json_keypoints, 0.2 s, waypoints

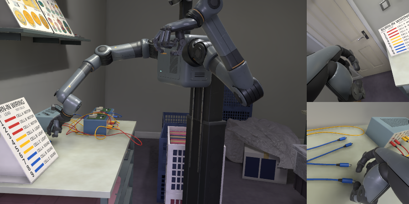R 642 -276 851, 31 8 -95, 11 -99 -5, 11, tips 17 27 107, 26 65 109, 6 44 75, -13 40 67. L 393 440 1297, 20 -2 -98, -97 11 -20, 10, tips 18 -28 107, 26 -65 109, 6 -44 75, -13 -40 67. Base. Camera 923 1380 1307, -45 -88 -16, -89 45 4
{"right": {"points": [605.5, -285.6, 964.7, 640.4, -260.5, 851.6, 643.9, -291.1, 850.1], "thumb": [17.4, 27.2, 107.5], "index": [25.6, 65.1, 109.0], "middle": [5.6, 44.0, 74.6], "ring": [-13.1, 39.9, 66.6]}, "left": {"points": [369.2, 442.6, 1414.3, 378.3, 441.4, 1293.7, 407.7, 438.2, 1299.7], "thumb": [17.6, -27.7, 107.3], "index": [25.6, -64.8, 108.7], "middle": [5.6, -43.9, 74.6], "ring": [-13.1, -39.7, 66.9]}, "base": [0.0, 0.0, 0.000]}

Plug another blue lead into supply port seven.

{"right": {"points": [604.0, -285.4, 958.1, 639.8, -259.9, 845.4, 643.4, -290.8, 843.8], "thumb": [17.5, 27.2, 107.5], "index": [25.5, 65.7, 109.0], "middle": [5.6, 44.0, 74.7], "ring": [-13.3, 39.9, 66.7]}, "left": {"points": [368.2, 442.4, 1414.7, 377.4, 441.2, 1294.1, 406.9, 438.0, 1300.1], "thumb": [17.3, -28.1, 106.7], "index": [25.5, -65.3, 108.3], "middle": [5.6, -43.9, 74.5], "ring": [-13.4, -40.5, 66.4]}}
